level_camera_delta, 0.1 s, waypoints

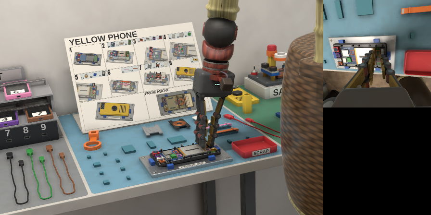R 78 535 1267, -17 98 -5, 94 17 30, 15. Base. Camera 1386, -2 33 94, 100 7 0

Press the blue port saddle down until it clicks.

R500494501500500500540 B501499500
